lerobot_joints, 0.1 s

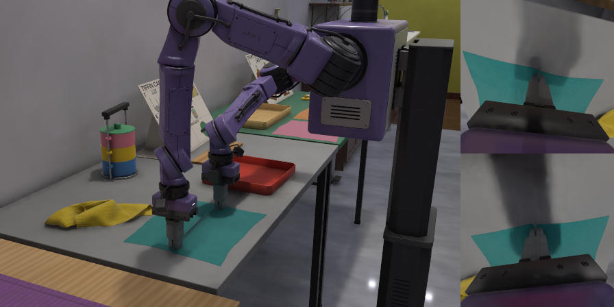R joints 70 6 75 86 -85 -87 22, 387 68 13, 0 0 -100, -100 0 0, 2. L joints 120 23 -1 114 -64 -14 -40, 388 321 13, 0 0 -100, 100 0 0, 2. Torso joints 822. Base. Camera -153 1262 577, 38 -88 -30, -92 -40 1
{"right_j1.pos": 69.6, "right_j2.pos": 5.7, "right_j3.pos": 75.3, "right_j4.pos": 86.3, "right_j5.pos": -84.9, "right_j6.pos": -86.5, "right_j7.pos": 21.6, "right_grip.pos": 2, "left_j1.pos": 120.2, "left_j2.pos": 23.1, "left_j3.pos": -0.7, "left_j4.pos": 113.6, "left_j5.pos": -64.5, "left_j6.pos": -13.5, "left_j7.pos": -39.9, "left_grip.pos": 2, "t1.pos": 822.5, "forward.pos": 0.0, "left.pos": 0.0, "turn_left.pos": 0.0}

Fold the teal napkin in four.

{"right_j1.pos": 66.0, "right_j2.pos": 7.0, "right_j3.pos": 80.0, "right_j4.pos": 87.3, "right_j5.pos": -86.7, "right_j6.pos": -91.8, "right_j7.pos": 22.6, "right_grip.pos": 1, "left_j1.pos": 121.7, "left_j2.pos": 23.6, "left_j3.pos": -0.8, "left_j4.pos": 114.7, "left_j5.pos": -64.2, "left_j6.pos": -14.3, "left_j7.pos": -40.1, "left_grip.pos": 0, "t1.pos": 822.3, "forward.pos": 0.2, "left.pos": 0.0, "turn_left.pos": 0.0}
